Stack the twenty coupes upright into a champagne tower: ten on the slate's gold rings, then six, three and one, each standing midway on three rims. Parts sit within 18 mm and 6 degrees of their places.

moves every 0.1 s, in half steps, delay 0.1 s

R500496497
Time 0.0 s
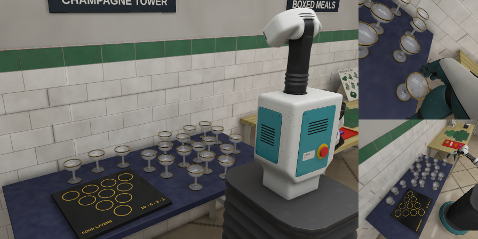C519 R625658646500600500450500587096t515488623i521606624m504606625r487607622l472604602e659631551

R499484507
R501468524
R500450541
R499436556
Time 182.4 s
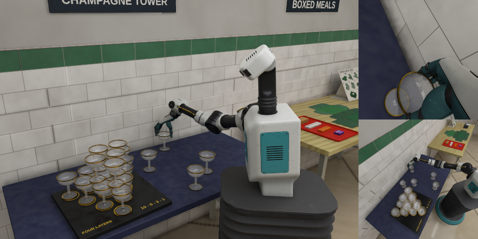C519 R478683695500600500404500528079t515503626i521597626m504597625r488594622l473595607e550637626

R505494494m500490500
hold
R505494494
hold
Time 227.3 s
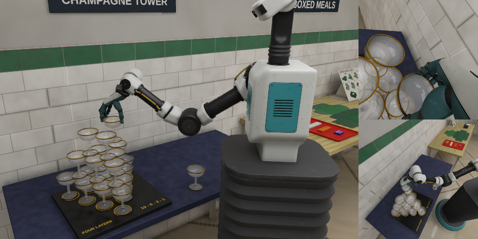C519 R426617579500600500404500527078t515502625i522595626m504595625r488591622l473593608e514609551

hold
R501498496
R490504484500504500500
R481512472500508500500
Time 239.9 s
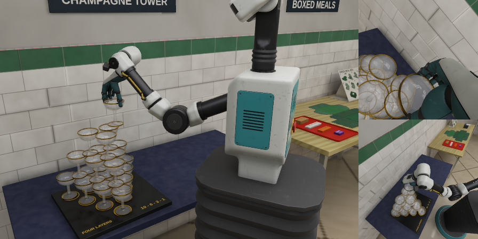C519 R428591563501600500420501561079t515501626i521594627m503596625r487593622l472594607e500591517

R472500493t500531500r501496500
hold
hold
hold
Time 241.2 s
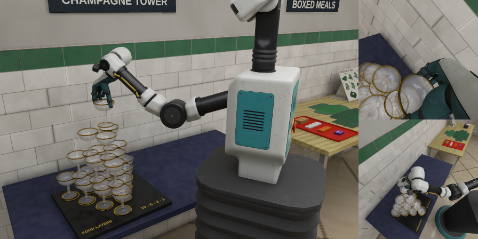C519 R419593561500600500420500559079t515500626i521594627m503596625r487592622l472594607e498588517

R478526492
R491522495502500501500t500530500r500496500
R498512496t500523501i499487501m501490500r500497500l500499501
Rt500508501i500496501m500497500r500499500l500500501
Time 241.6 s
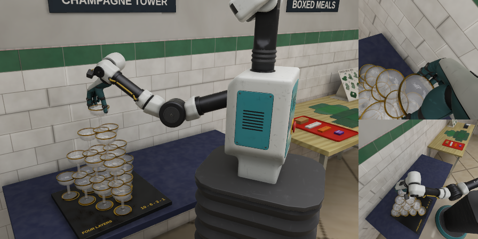C519 R416598561500600501419500559079t515500626i521594627m503596625r487592622l472594607e498589516

R503498497t500499500i500501500m500501500r500501500l500501500
Rt500497500i500502501m500503500r500504500l500503499
Rt500496499i500502500m500505500r500505500l500506497
Rt500493499i500507499m500511500r500512500l500511494
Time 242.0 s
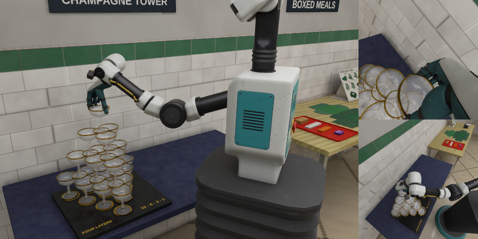C519 R416598561500600501419499559087t515496625i521597627m503599625r487596622l472596607e498589516

Rt500492498i500510497m501508500r500511500l500508496
Ri500508498
Rl499504498
hold
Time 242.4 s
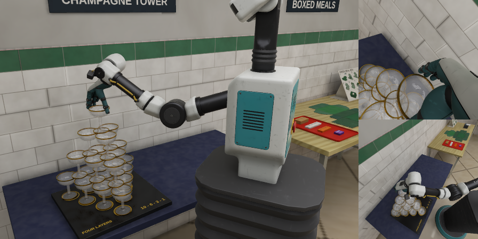C519 R416598561500600501419500559096t515488623i521606624m504607625r487606622l472604603e498589516

hold
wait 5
R501482496
R503468497498500499500
R507452503
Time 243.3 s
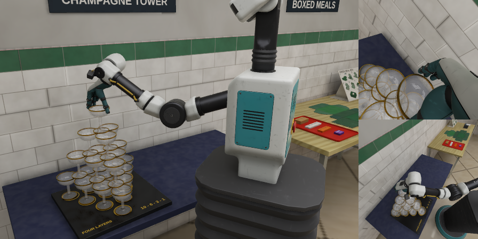C519 R416597561500600501419500559096t515488623i521605625m504607625r487606622l472605602e498587517

R517446514
R538450533
R557464551
R565476563
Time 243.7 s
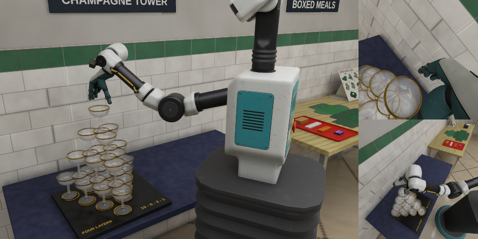C519 R422587566500600500419500559096t515488623i521605625m504607625r487607622l472605602e498585523

R565484563
R566488561
R566490561
R565492560
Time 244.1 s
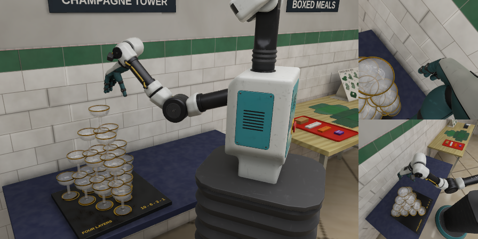C519 R436584580500600500419500559096t515488623i521605625m504607625r487606622l472605602e503589534

R562490557
R555492550
R544494538500500500500
R525494520
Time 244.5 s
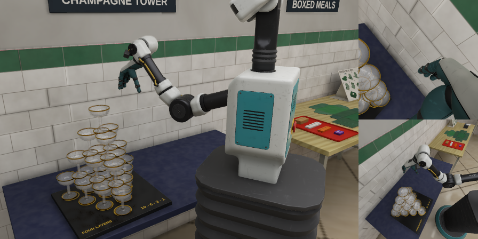C519 R448584592500600500419500559096t515488623i521605625m504607625r487607622l472605602e509592544

hold
hold
hold
hold
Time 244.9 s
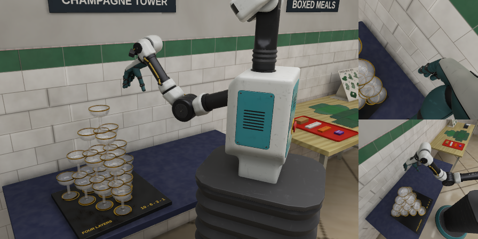C519 R450583594500600500419500559096t515488623i521605625m504607625r487607622l472605602e510592545

hold
hold
hold
hold
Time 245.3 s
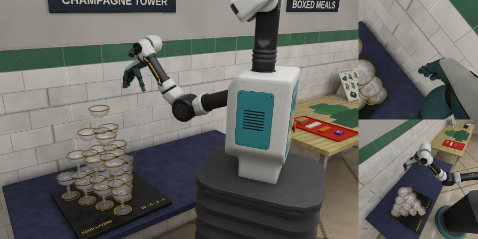C519 R450583594500600500419500559096t515488623i521605625m504607625r487607622l472605602e510592545

hold
hold
hold
hold
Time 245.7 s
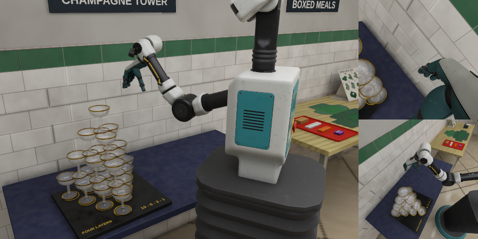C519 R450583594500600500419500559096t515488623i521605625m504607625r487607622l472605602e510592545

hold
hold
hold
hold
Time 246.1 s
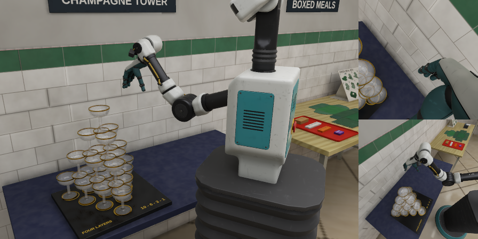C519 R450583594500600500419500559096t515488623i521605625m504607625r487607622l472605602e510592545

done
